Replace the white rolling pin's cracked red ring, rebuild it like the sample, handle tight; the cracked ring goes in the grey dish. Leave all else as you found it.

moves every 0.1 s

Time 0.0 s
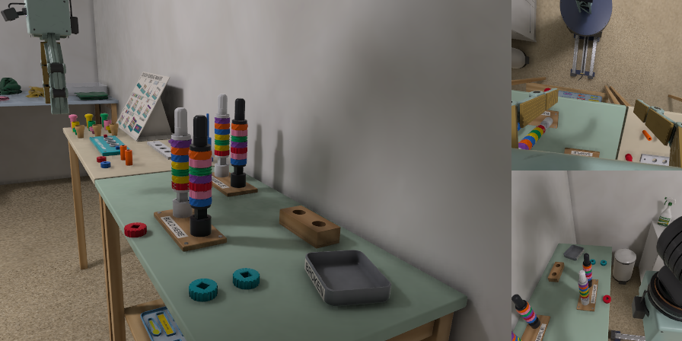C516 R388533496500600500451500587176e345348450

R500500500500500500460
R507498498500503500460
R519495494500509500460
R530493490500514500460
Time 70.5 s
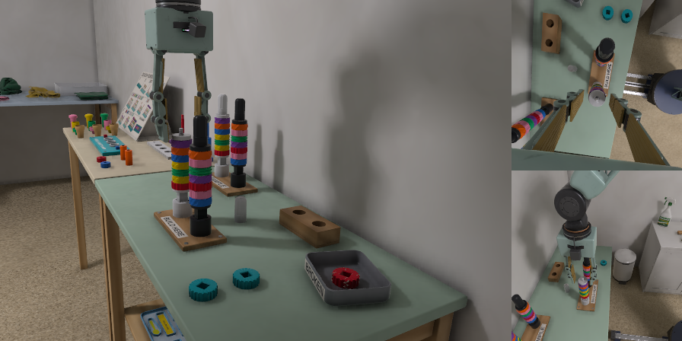C516 R465536475501600500413501450068e387371436

R525462502500498501500
R539477504499497501500
R548496506499497501500
R549518506500498500500
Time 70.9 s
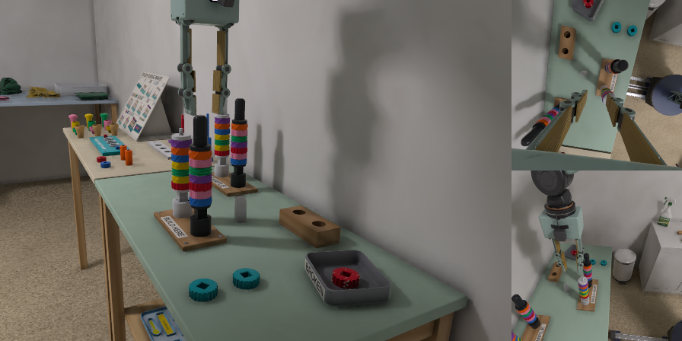C516 R477524477500600500415499447051e392376435

R543533503501498499500
R534544501501497498500
R526551498500497498500
R517554496500497497500
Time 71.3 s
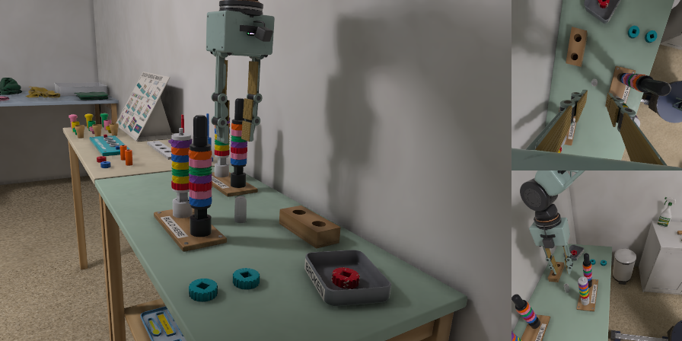C516 R495541478497600499418497443051e406395437

R510554495501497497500
R504548496
R502538498501499498500
R500524499
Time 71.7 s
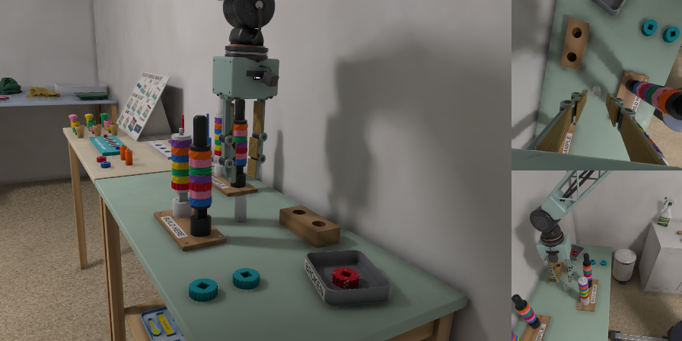C516 R498562476499600500419499441051e412406438

R500510499
hold
hold
hold
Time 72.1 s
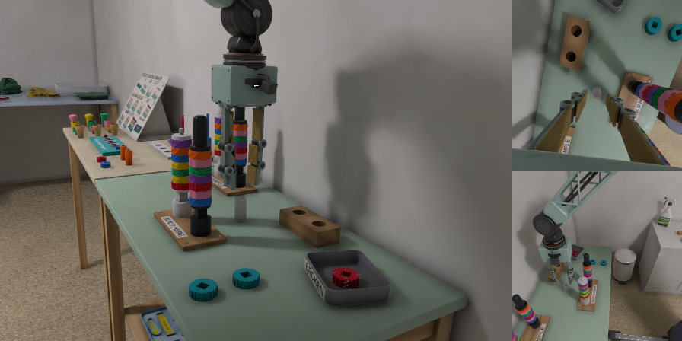C516 R498564476500600500419500441051e413407439

R500511500
R500521500
R500531500
R500533500
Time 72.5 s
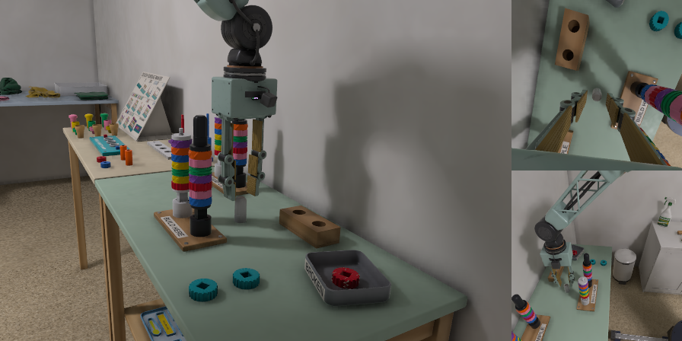C516 R498570476500600500419500441051e415412440

R500528500
R499519500
R500508500
hold
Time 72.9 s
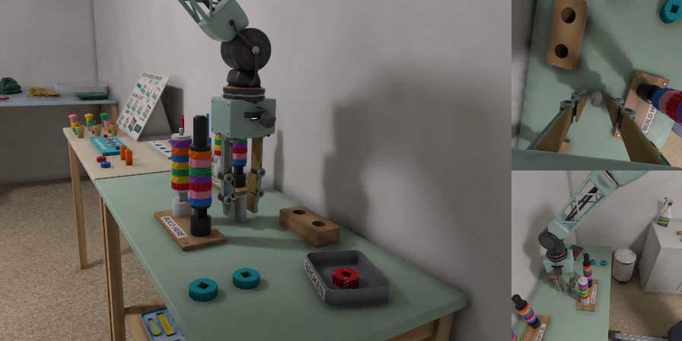C516 R498581476500600500419500441051e417418441

hold
R500499500500499500460
R500500500500499500460
R500500500500500500460
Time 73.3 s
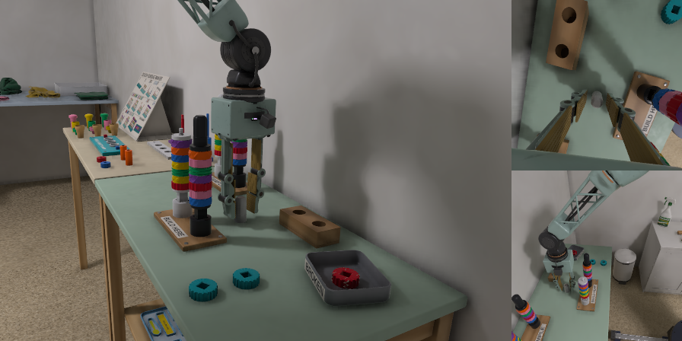C516 R498581476500600500420500440050e417418441

R500500500500500500460
R500500500500500500465
hold
hold
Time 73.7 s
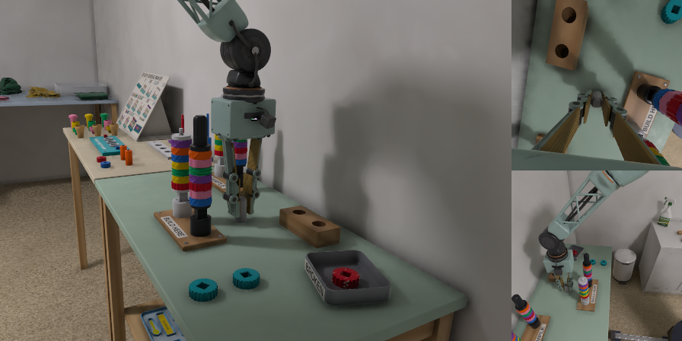C516 R498581476500600500420500440025e417418441

hold
R500488500500498500500
R500474500500495500500
R498460500500490500500
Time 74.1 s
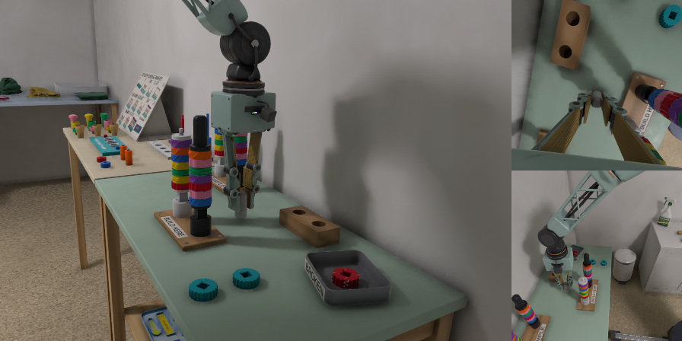C516 R498578476500600500421500438025e416414440

R496454500500485501500
R495450501499483501500
R493450501499482501500
R491452501499482501500
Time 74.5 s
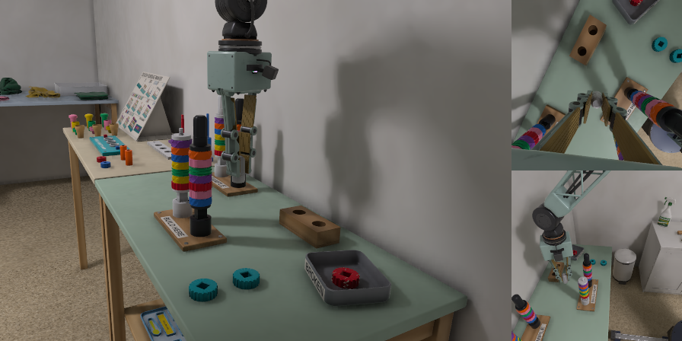C516 R496554476501600500440501420025e408399438

R489451500499483501500
R486452501500483502500
R481454501499482502500
R473460500499482501500
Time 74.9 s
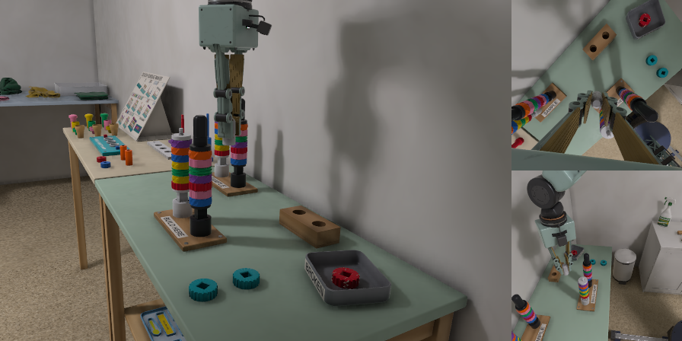C516 R489534477501600500464501407025e399384435

R465468499499483501500
R458480498500483502500
R455491498500483502500
R462499498499487502500
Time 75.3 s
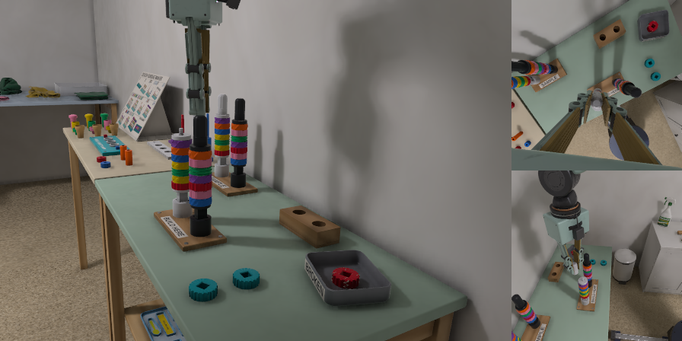C516 R472524476502600501490501401025e386369433

R474502498499491502500
R488503499
hold
hold
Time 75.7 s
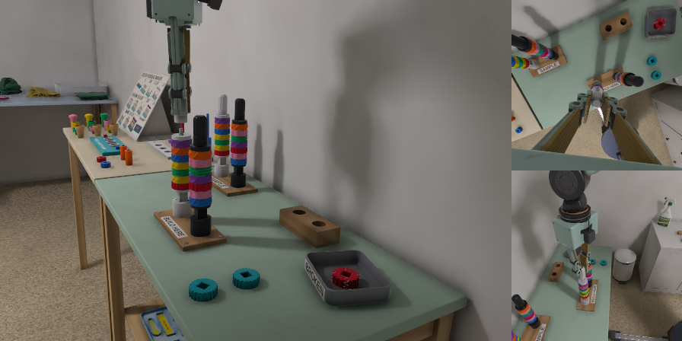C516 R465524475501600500498500400025e382366433

R501501500500500501500
hold
hold
R499502500500493499500
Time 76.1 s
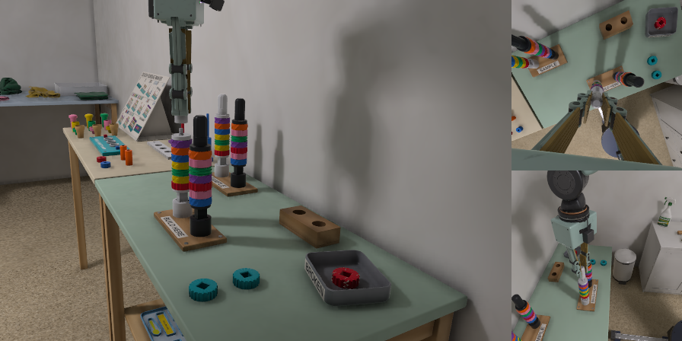C516 R465524476500600500498500400025e383366433

R500504500500486499500
R500506500500484500500
R500507500500486500500
R500509500500489500500
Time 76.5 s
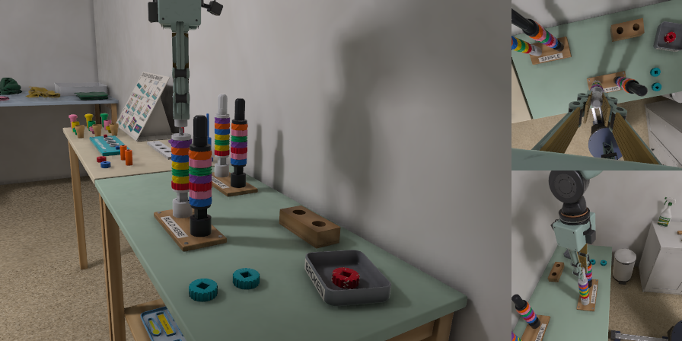C516 R465527475500600500520500402025e384367434

R500509500500491500500
hold
hold
hold
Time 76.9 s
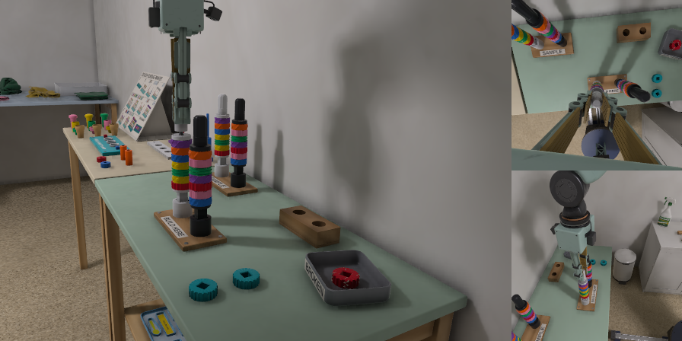C516 R465529475500600500528500404025e385368434

R500502500500517500500
R500502500500533500500
R500502500500539500500
R500502500500540500500
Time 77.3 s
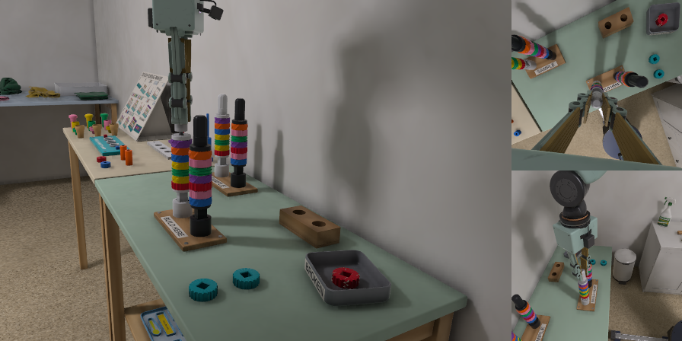C516 R465529475500600500489500401025e385368434

R500502501500540500500
R500502501500540500500
R501502501500540500500
R501502501500540500500
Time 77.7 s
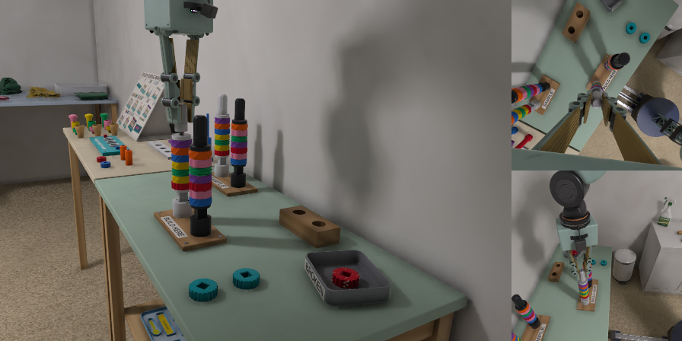C516 R465529475500600500440500420025e385368434

R501502501500540500500
R501502501500540500500
R501502501500540500500
R501502501500540500500
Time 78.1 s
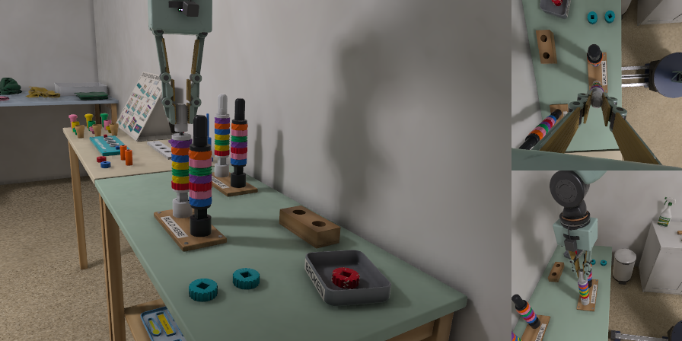C516 R465529475500600500403500476025e385368434

R501502501500540500500
R501502501500540500500
R501502501500540500500
R501502501500540500500
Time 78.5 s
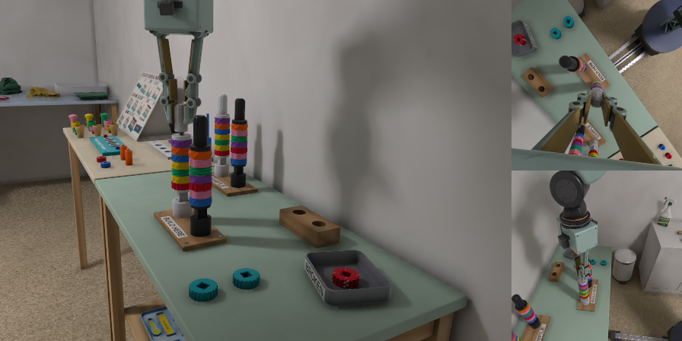C516 R465529475500600500406500535025e385368434

R502502501500540500500
R502502501500540500500
R502502501500540499500
R502502501500540499500
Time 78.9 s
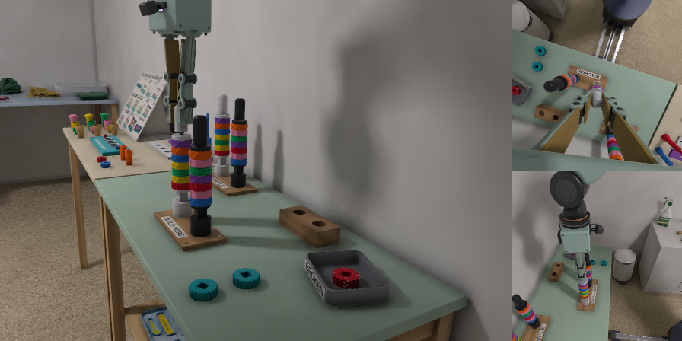C516 R464529475500600500443500582025e385368435

R502502501501540499500
R502502501501540499500
R502502501500540499500
R502502501500540500500
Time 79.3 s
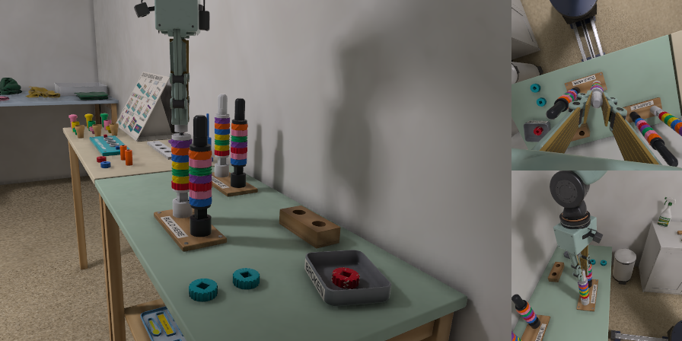C516 R464529475500600500492500600025e385368435

R502502500500540499500
R502502500500540499500
R502502500500540499500
R502502500500540500500
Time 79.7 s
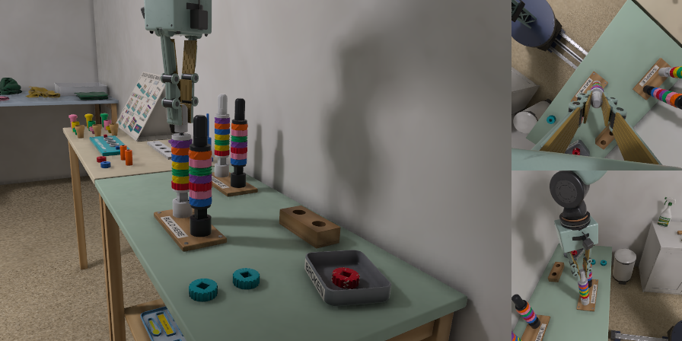C516 R464529476500600500557500582025e385368434

R502502500500540499500
R502502500500540499500
R502502500500540500500
R502502500500540500500
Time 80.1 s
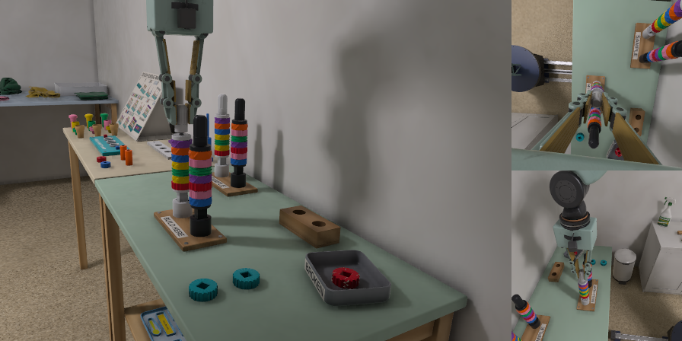C516 R465530476499600500594501535025e385369434

R501502499500540499500
R501502499500540499500
R501502500500540500500
R501502500500540500500
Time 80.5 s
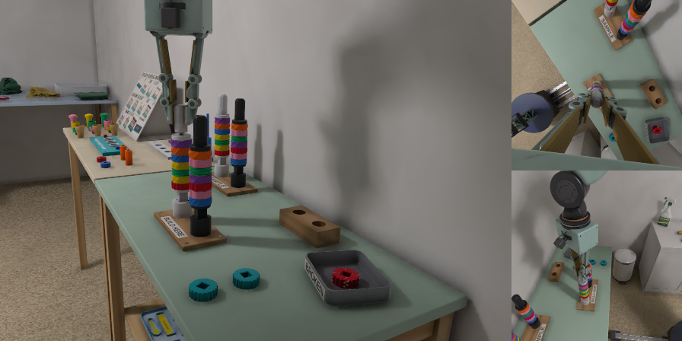C516 R465530476500600500597500476025e385369434

R501502500500540500500
R501502499500540500500
R501502500500537500500
R501502500500524500500
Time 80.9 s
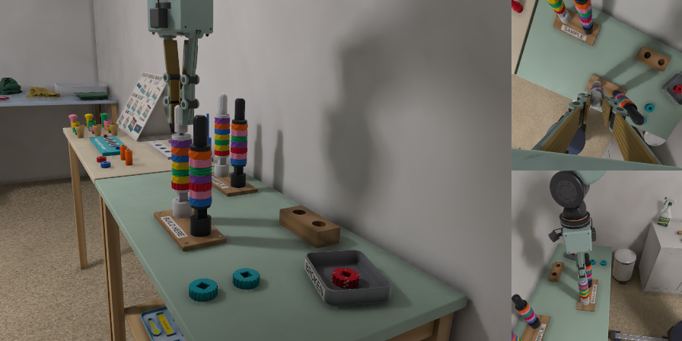C516 R465530476500600500572500431025e385369434

hold
hold
hold
R500502500500500500512
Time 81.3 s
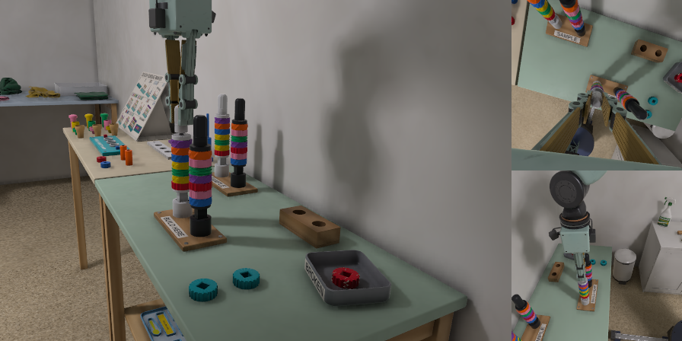C516 R465530476500600500562500421025e385369434

hold
hold
hold
R500499500500491500500
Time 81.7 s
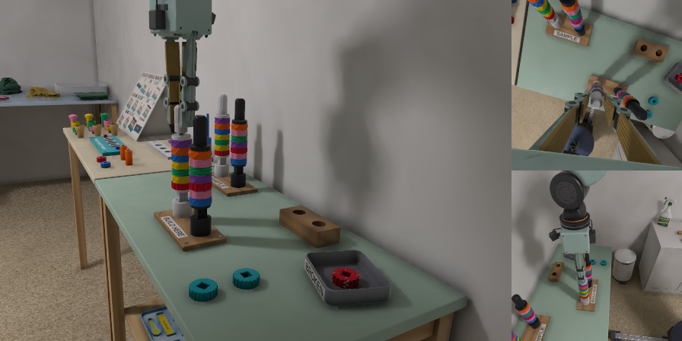C516 R465530476500600500562500422037e385369434

R500499500500475500500
R500499500500464500500
R500499500500461500500
R500500500500461500500
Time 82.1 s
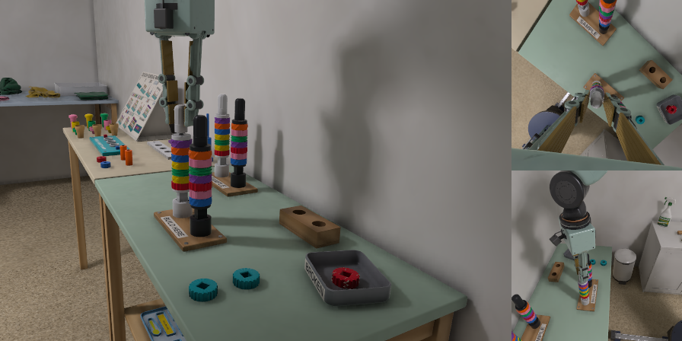C516 R465530476500600500591500459037e385369435

R500500500500461500500
R500500500500461500500
R500500500500460500500
R500500500500460500500
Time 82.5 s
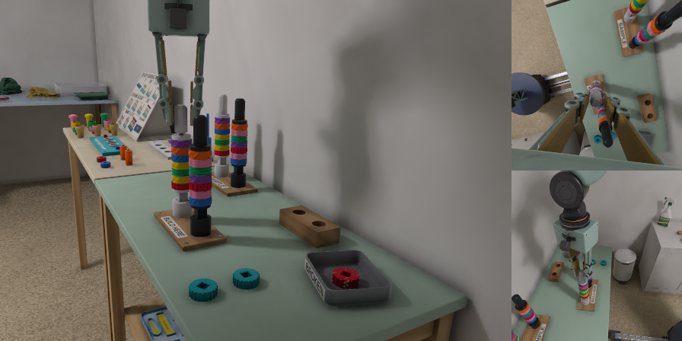C516 R465530476500600500598500519037e385369435

R500500500500461500500
R500500500500461500500
R500500500500461500500
R500500500500461500500
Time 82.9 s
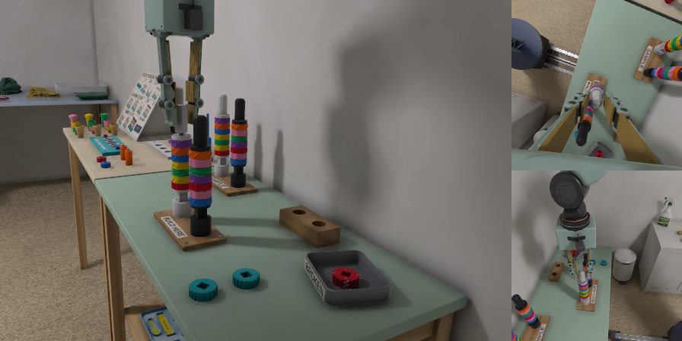C516 R465530476500600500570500571037e385369435

R500500500500461500500
R500500500500461500500
R500500500500460500500
R500500500500461500500
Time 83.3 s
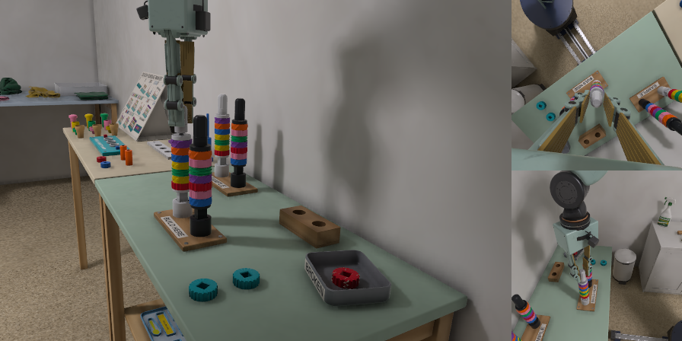C516 R465530476500600500516500599037e385369435

R500500500500461500500
R500500500500461500500
R500500500500461500500
R500500500500460500500
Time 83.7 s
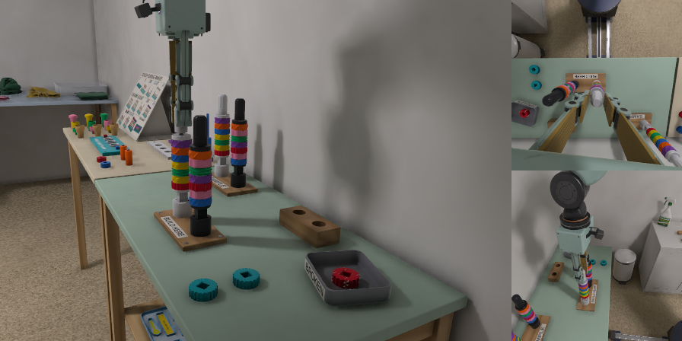C516 R465530476500600500464500593037e385369434

R500500500500460500500
R500500500500461500500
R500500500500461500500
R500500500500461500500
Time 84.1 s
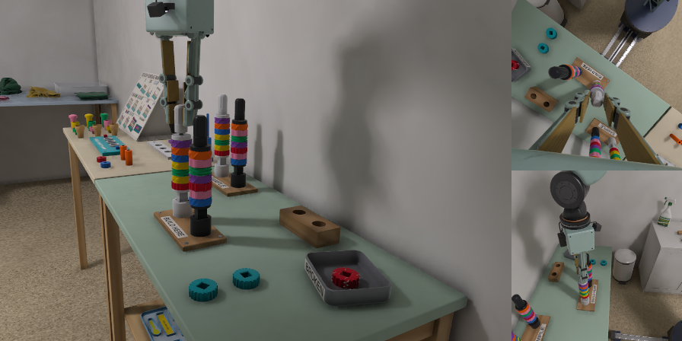C516 R465530476500600500413500549037e385369434

R500500500500461500500
R500500500500461500500
R500500500500461500500
R500500500500461500500
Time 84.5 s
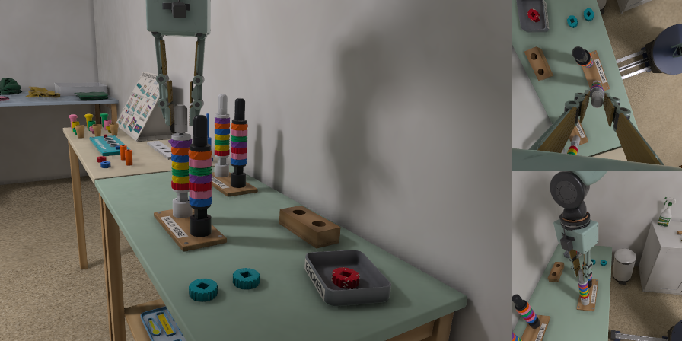C516 R465530476500600500400500491037e385369434

R500500500500462500500
R500500500500474500500
hold
R500500500500499500500
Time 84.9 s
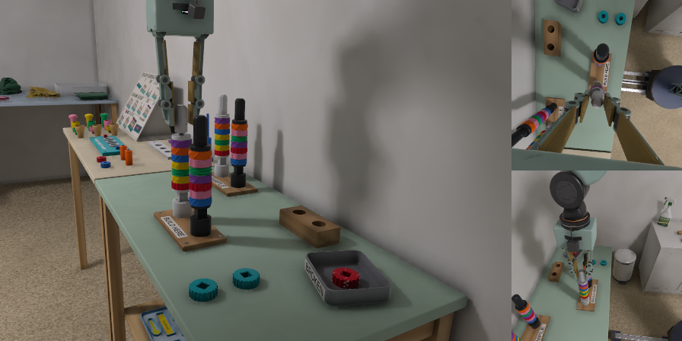C516 R465530476500600500411500454037e385369434

R500500500500500500463
hold
hold
hold
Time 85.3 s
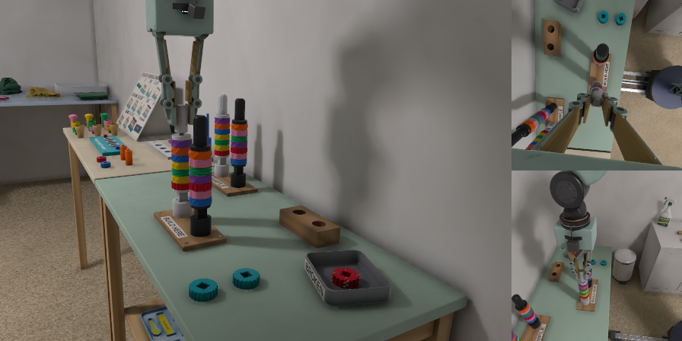C516 R465530475500600500411500454026e385369434

hold
hold
R501500500500502500500
R501501500500514500500
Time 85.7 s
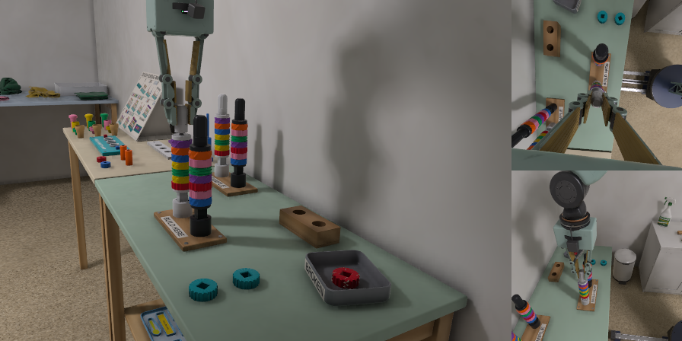C516 R465530475500600500410500457025e385369434

R501501500500529500500
R501501500500538499500
R501501500500540500500
R501501500500540500500
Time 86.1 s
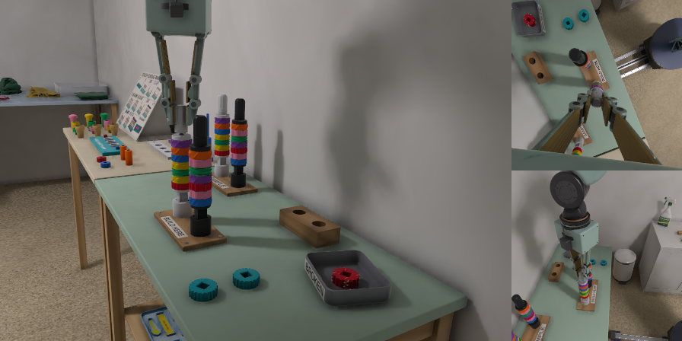C516 R465530475500600500401500512025e385369434

R501501500500540500500
R501501500500540500500
R501501500500540500500
R501501500500540500500
